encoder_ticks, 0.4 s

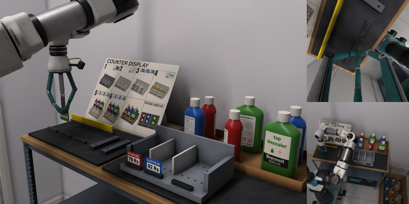R joints 118 12 -108 97 -70 75 76, 454 93 915, 1 1 -100, -100 -4 -1, 0, tips 0 -8 199, 4 3 199, -4 3 199. Torso joints 266. Base. Camera -121 -872 1232, 72 65 -26, 67 -74 0
3391,2189,820,3146,1249,2903,2915,0,0,-8,199,4,3,199,-4,3,199,266,0,0,2048

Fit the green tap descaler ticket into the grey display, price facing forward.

3431,2399,783,3291,1229,2917,2846,5,0,4,194,-10,-6,193,10,-6,192,266,0,0,2048
